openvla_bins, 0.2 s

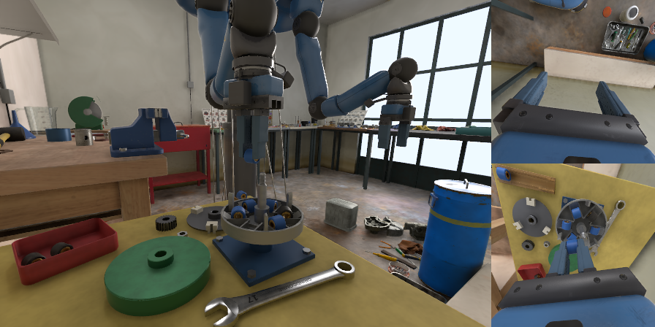R 12 -22 408, 0 98 18, 79 12 -60, 19. L 476 -64 735, 0 98 20, 88 -9 47, 94. Base. Camera 248, 1 -98 -20

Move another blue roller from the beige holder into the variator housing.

127 144 102 131 114 126 0 128 128 128 128 128 128 255 128 128 128
